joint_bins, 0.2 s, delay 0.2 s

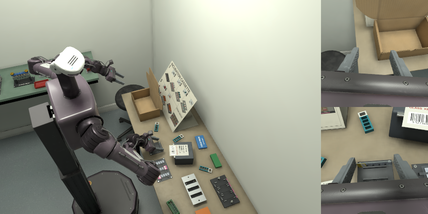R joints 44 37 -114 109 66 -71 -128, 437 -115 897, 76 -10 -64, -13 -99 0, 75. L joints 105 124 -124 126 -31 1 -116, 409 400 1048, 72 -26 -64, -34 -94 0, 61. Torso joints 845. Base. Camera 42 -898 2236, 31 59 -75, 89 -46 0

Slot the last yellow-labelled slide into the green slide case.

135 128 123 134 137 122 121 167 128 128 128 128 128 128 128 142 128 128 128 128
